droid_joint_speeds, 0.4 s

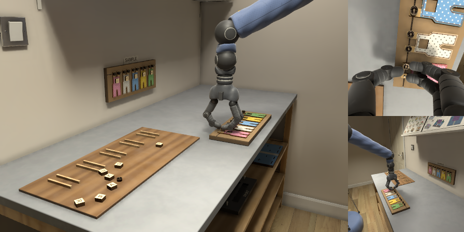R joints 98 56 -126 96 -61 1 -59, 728 -495 30, 0 0 -100, -99 -13 0, 8, tips 0 -17 159, 15 16 161, -15 11 159. Torso joints 769. Base. Camera 283 590 418, 50 -82 -28, -85 -52 1

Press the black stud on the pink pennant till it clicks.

[0.02, 0.03, 0.00, 0.03, -0.02, 0.00, 0.00, 0.90, 0.000, -0.003, 0.000, 0.000, -0.001, 0.000, 0.000, 0.011, 0.001, 0.000, 0.000, 0.000, 0.000]
